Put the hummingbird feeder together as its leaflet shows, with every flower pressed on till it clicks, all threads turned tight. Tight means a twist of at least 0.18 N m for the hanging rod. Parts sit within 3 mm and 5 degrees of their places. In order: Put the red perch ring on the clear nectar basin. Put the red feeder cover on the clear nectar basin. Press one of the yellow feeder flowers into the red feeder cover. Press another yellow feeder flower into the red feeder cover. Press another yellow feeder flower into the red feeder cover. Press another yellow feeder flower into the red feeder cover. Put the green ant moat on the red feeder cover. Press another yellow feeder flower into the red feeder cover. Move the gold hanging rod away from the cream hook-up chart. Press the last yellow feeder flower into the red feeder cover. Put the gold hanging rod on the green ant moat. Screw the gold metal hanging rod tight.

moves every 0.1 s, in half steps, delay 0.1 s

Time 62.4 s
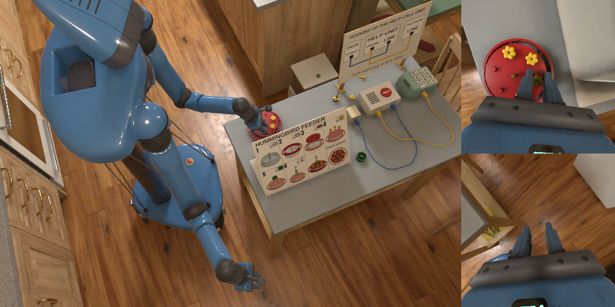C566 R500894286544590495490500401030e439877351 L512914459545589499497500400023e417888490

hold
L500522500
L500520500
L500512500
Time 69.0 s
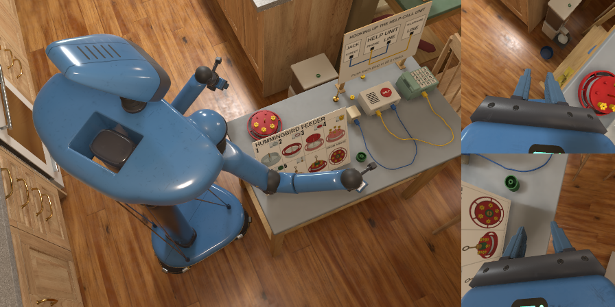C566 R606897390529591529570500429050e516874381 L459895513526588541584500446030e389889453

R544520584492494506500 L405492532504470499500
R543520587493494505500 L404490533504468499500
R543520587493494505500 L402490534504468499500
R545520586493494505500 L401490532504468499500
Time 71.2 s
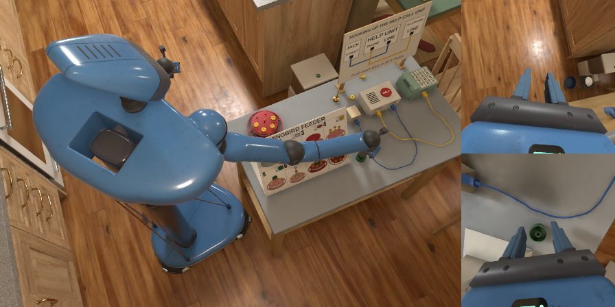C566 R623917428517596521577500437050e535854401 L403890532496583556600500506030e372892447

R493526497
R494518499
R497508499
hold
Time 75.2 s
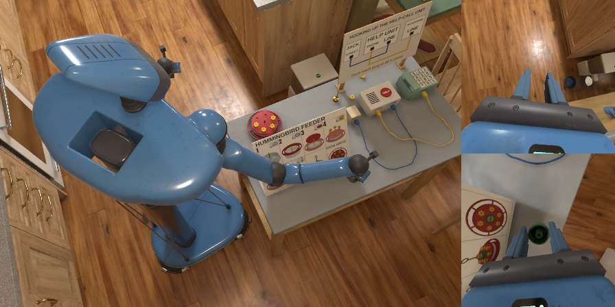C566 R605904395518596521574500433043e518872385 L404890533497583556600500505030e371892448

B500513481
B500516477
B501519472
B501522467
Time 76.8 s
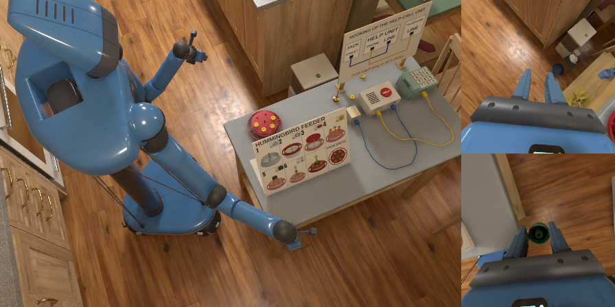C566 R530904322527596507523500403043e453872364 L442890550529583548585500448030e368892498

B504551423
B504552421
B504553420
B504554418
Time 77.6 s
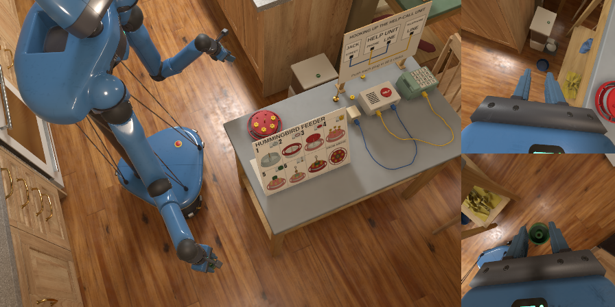C566 R438904304527596492470500405043e396872377 L480890545550583526546500411030e388892536

B504555416
B504555416
B504555417
B504554418
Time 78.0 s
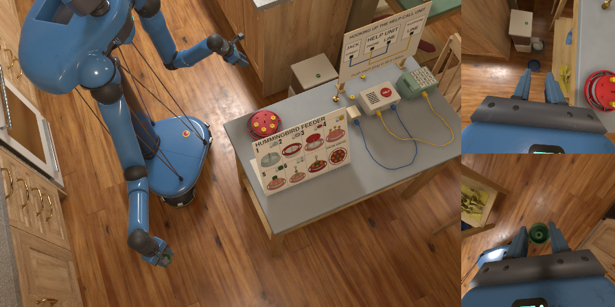C566 R399904311524596486449500414043e372872395 L494890536554583514525500403030e405892551

B504553419
B504552421
B503551423
B503549425
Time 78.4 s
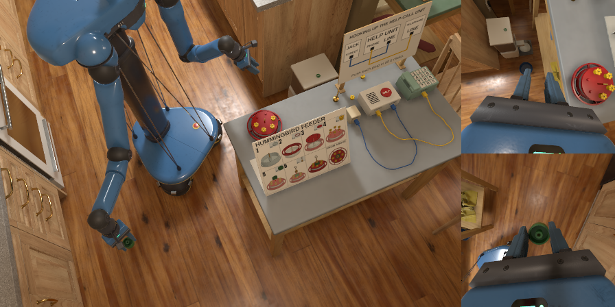C566 R355904332519596480427500431043e354872417 L508890522556583498497500400030e424892560

B503548427
B503546430
B503545432
B502542436
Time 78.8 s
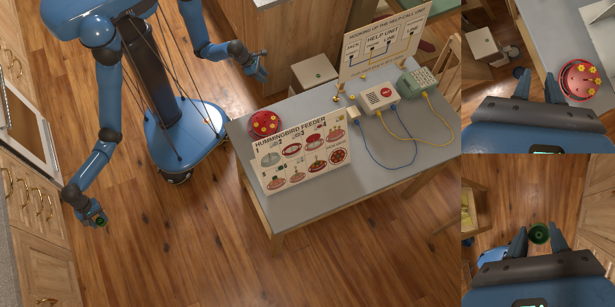C566 R328904353515596476416500446043e342872440 L515890511555583488478500402030e442892564

B502540439
B502538443
B502536446
B501533450
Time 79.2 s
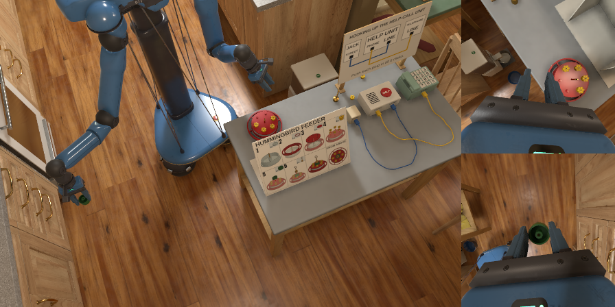C566 R308904377510596474407500462043e337872460 L520890498552583478461500408030e457892564

B501530454
B501528458
B501525462
B500522467
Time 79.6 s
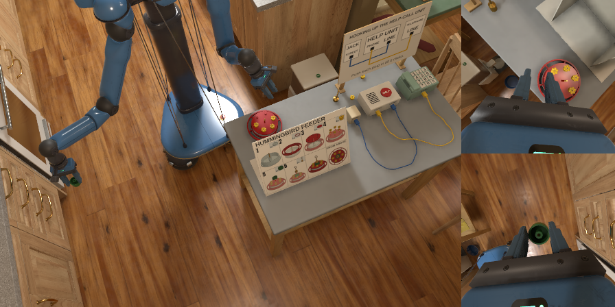C566 R294904399506596473403500476043e336872475 L522890488548583471448500415030e469892562

B500518472
B500515477
B501513481
B500510486
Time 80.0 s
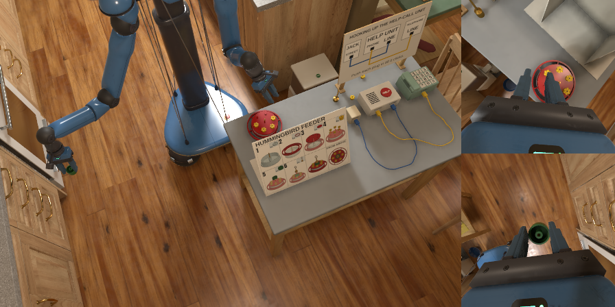C566 R289904410505596473401500483043e336872484 L522890483546583468442500419030e475892561

B500506491
R500500500 B500502496
hold
hold
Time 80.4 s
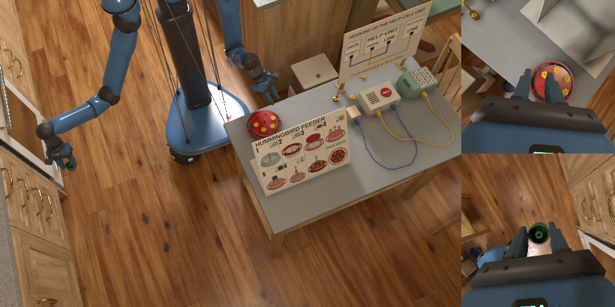C566 R289904412504596473401500484043e336872486 L522890482545583467441500419030e476892560

hold
hold
hold
R511494502500498500500 L507494507499498498500
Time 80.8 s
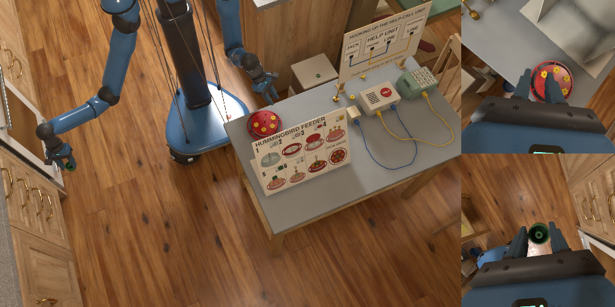C566 R289904412504596473401500484043e336872486 L523890483546583467441500419030e476892560

R524494503500494500500 L515488519499496496503
R549500505497488499500 L535490539500492493500
R575508506497482499500 L554494557498488490500
R592510509497480499500 L570500569495486486500
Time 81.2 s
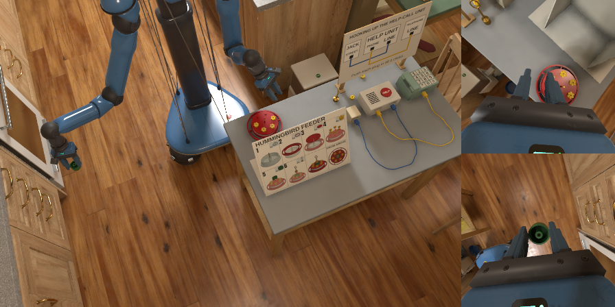C566 R302905413507596472404499474043e341876488 L532888492553579469447502415033e475892565

R602512510496478498500 L578506570495484486500
R605512510498476497500 L582510569495484486500
R603512511498476497500 L583512567494484485500
R602512510498476497500 L582514562494484485500
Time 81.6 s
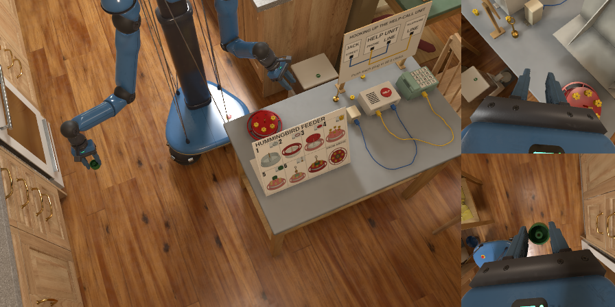C566 R325907415513595471410500457043e352883495 L550890507564572473458503409033e469892573

R603512511499476498500 L585518560495482486500
R603508511499478498500 L589522558495480486500
R605508510499478498500 L591524554496480483500
R605508510499478498500 L593526550496480483500
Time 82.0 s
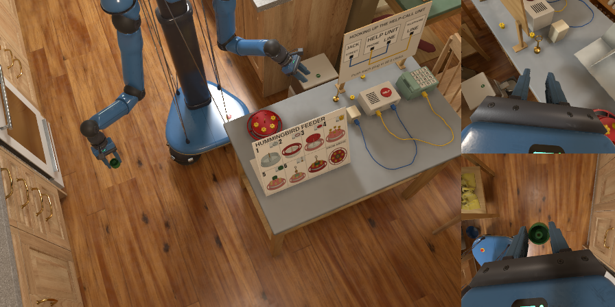C566 R345909417518595473417500444043e362887501 L567895518574565480470504405033e467892573

R603506511499478498500 L594528547497480485500
R601504512499478498500 L591528546497480485500
R602502514499478498500 L591526544496482483500
R602500514501478497500 L592528541495486486500
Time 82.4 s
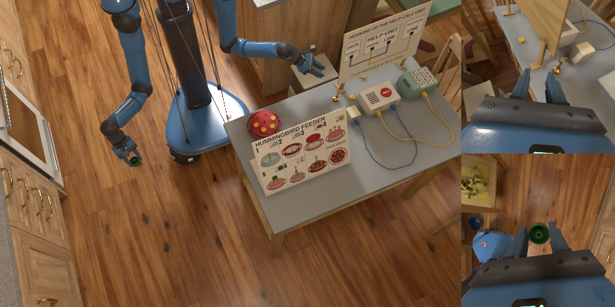C566 R371910420523594476430499429043e368889506 L590902530583554490486503401033e471892569

R604498513501478497500 L595528539495490486500
R604498513499480498500 L596526536495494486500
R602496514499480498500 L594526530495498486500
R602492514502478499500 L590528525496500488500
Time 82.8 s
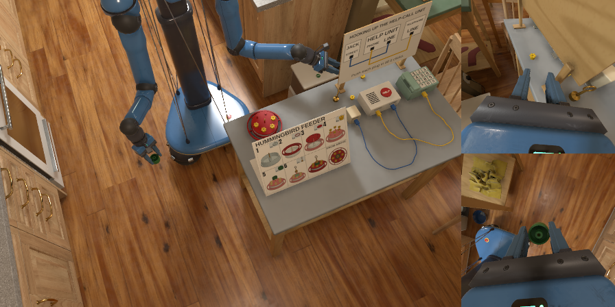C566 R391910423527594479440500420043e374890507 L609907537588546491490501401033e482892566

R600490514500478500500 L581528519498502490500
R600490514500480500500 L566524510498502494500
R601490515502480499500 L548522503498502497500
R601490515500478500500 L539522497
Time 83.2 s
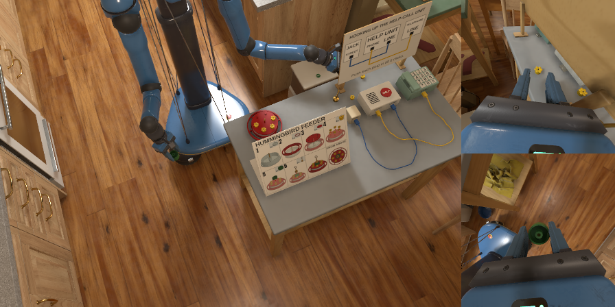C566 R417908427530594485456500410043e379889505 L625914540590542489488500401033e493890564

R601488515500478500500 L537522497499500498500
R599486516501478502500 L529518497
R599484516501478502500 L521514495
R600484518501480502500 L512508496
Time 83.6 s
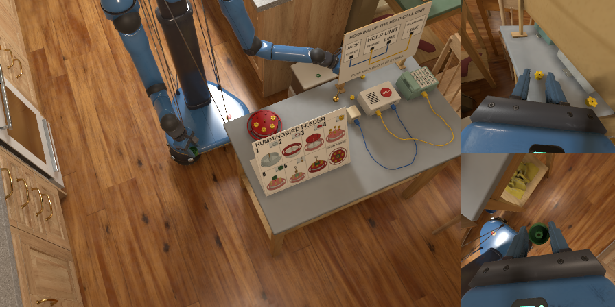C566 R437905430530595490470499405043e388886500 L631917539591541489489500401033e499888562

R599484519501480502500
R596482519501478502500
R596482519501478502500
R590484518501480504500
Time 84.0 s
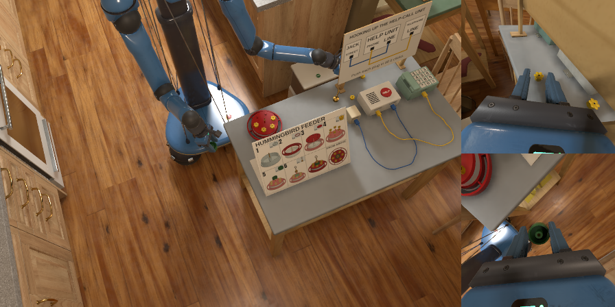C566 R459902434529596496486500401043e399881494 L631917539591541489489500401033e500888562

R581486515499482503500
R556494510500488500500
R529502507500494500500
R509504503
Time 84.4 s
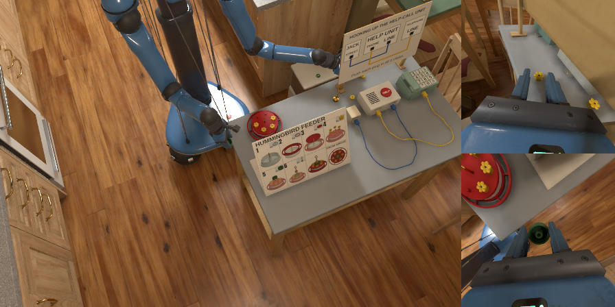C566 R472901437527596499496500400043e407877492 L631918539591541489489500401033e500888562

hold
hold
hold
L510506498
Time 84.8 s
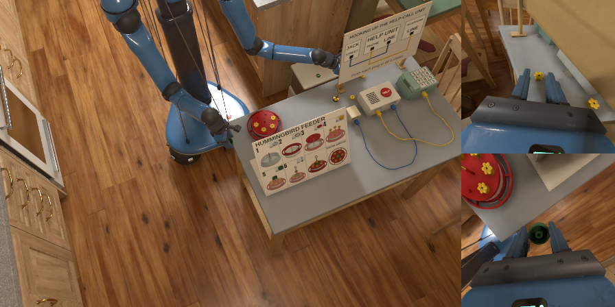C566 R472901437527596499496500400043e407877492 L631918539591541489489500401033e500888562

L518512495502500499500
L524516493
L529522492
L527520493
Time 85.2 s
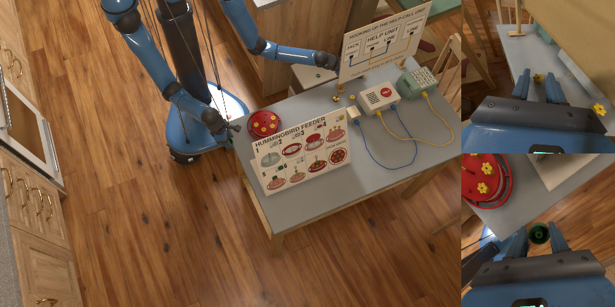C566 R472901437527596499496500400043e407877492 L637922537591541490489500401033e506886561

L519516496
L509508499
L503500501
hold
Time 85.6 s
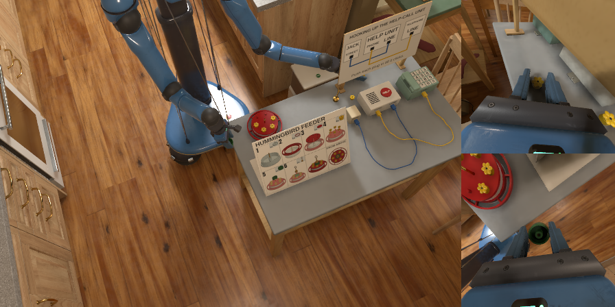C566 R472901437527596499496500400043e407877492 L639923537591540490488500401033e509885560

L500498500500500500467
hold
hold
hold
hold
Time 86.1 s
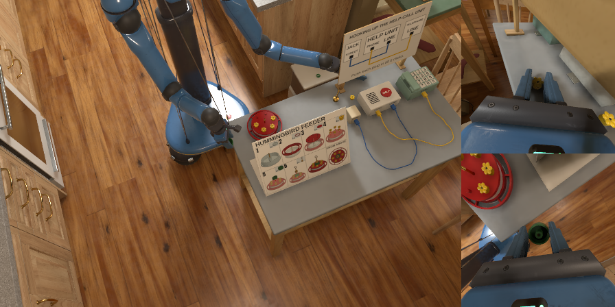C566 R472901437527596499496500400043e407877492 L639923537591540490488500401023e509885560

L498500501
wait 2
L491494501
L481486504
L473476507
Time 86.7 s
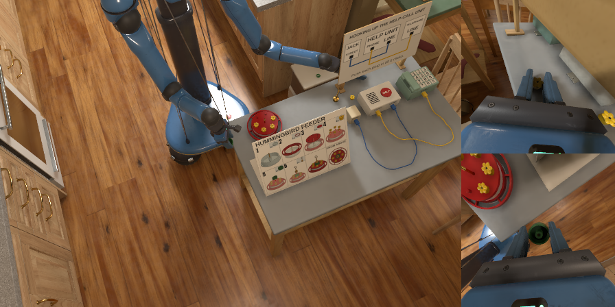C566 R472901437527596499496500400043e407877492 L637922537591541490489500401023e507886561

L467474508
L466474507
L467474506
L466474504
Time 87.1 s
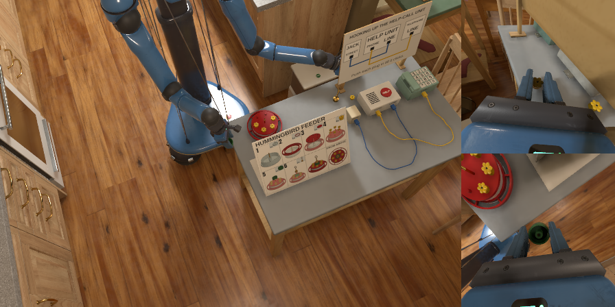C566 R472901437527596499496500400043e407877492 L630917538591541490488500401023e498889563

L465476502
L464478501
L462480497
L457480494500502500500
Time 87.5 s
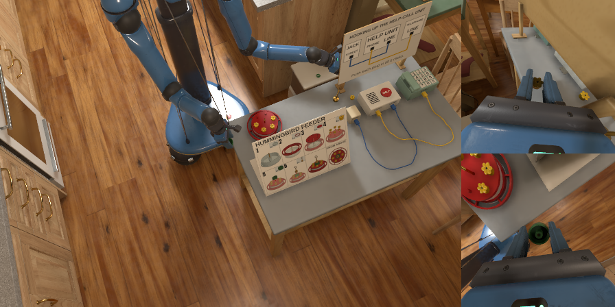C566 R472901437527596499496500400043e407877492 L622912539591541490488500401023e490891564

L448482488
L433484474
L419484461500502500500
L412488454
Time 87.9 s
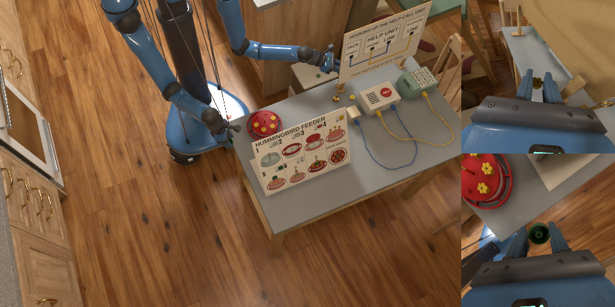C566 R472901437527596499496500400043e407877492 L609908534591541489487500401023e478892567

L411492450500504500500
L412492447
L412492447499504498500
L412494447
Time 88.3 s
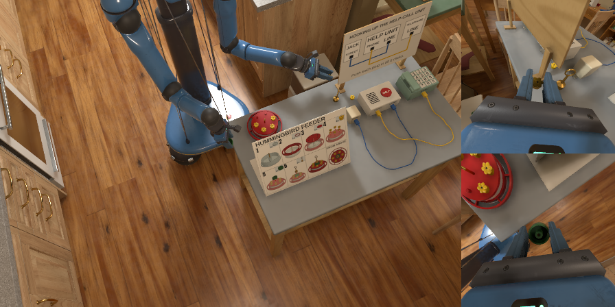C566 R472901437527596499496500400043e407877492 L589906523590541487485501401023e467892573

L411494445500504500500
L411494445
L411494445500504500500
L412494447
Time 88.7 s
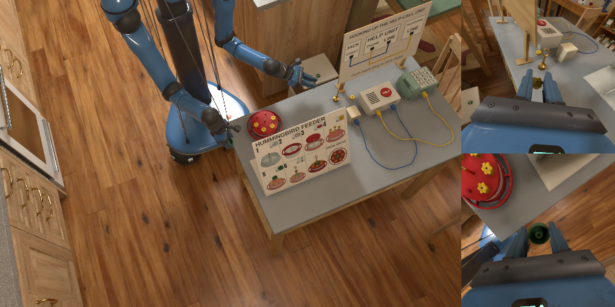C566 R472901437527596499496500400043e407877492 L566904510590540484483501402023e463891581

L412494447500504500500
L411494445
L411494445
L412494444498504501500
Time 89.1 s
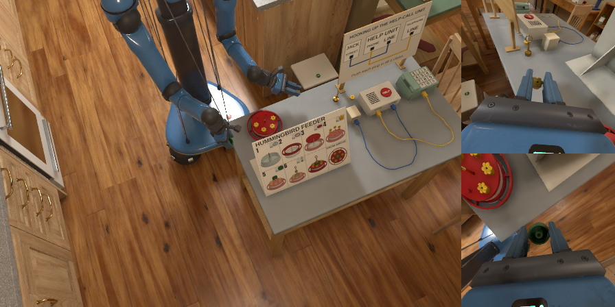C566 R472901437527596499496500400043e407877492 L546903498590540483481501402023e469891584

L412494444
L411494445501504502500
L413496446
L422504452500502500500
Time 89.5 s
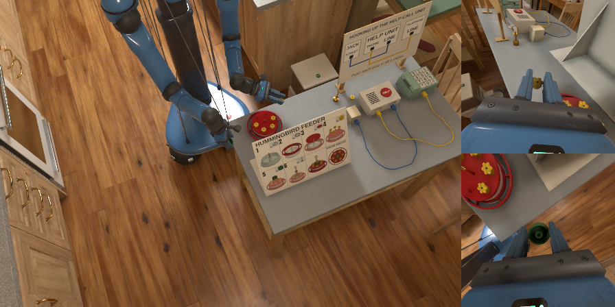C566 R472901437527596499496500400043e407877492 L529901488590540481478501402023e474892577

L435512460500502500500
L456526472
L477536484
L490530492
